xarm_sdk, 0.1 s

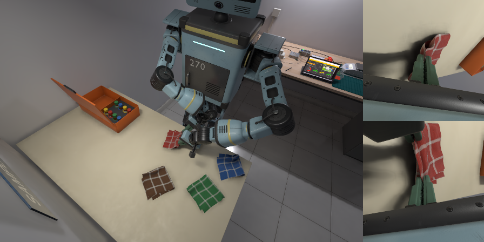R 295 23 48, 41 -48 -78, 25 -76 60, 3. L 377 47 48, -1 -60 -80, 25 -77 58, 3. Base. Camera 850 306 831, -58 -33 -74, -54 84 6
right.set_servo_cartesian([295.4, 22.9, 47.9, 142.6, -10.8, 26.6])
right.set_gripper_position(25)
left.set_servo_cartesian([377.2, 47.4, 47.5, 143.8, 9.2, 11.4])
left.set_gripper_position(25)
base.move(0.0, 0.0, 0.0)

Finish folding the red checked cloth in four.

right.set_servo_cartesian([290.8, 34.5, 42.0, 143.7, -11.0, 26.9])
right.set_gripper_position(0)
left.set_servo_cartesian([373.5, 59.8, 41.3, 144.9, 9.4, 11.5])
left.set_gripper_position(0)
base.move(0.1, 0.1, 0.0)
